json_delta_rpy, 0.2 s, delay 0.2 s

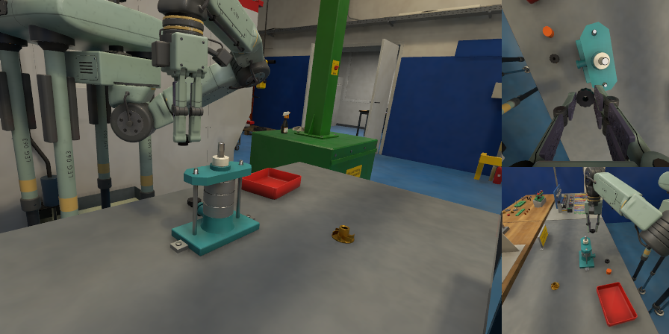R 569 -187 199, 1 0 -100, 87 -49 1, 30. Base. Camera 899 -559 273, -44 86 -27, 88 47 7

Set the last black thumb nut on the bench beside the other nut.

{"arm": {"position": {"x": -22.0, "y": 8.4, "z": -22.9}, "rotation": {"roll": -0.2, "pitch": 0.3, "yaw": -8.0}, "grip": 0.00}}
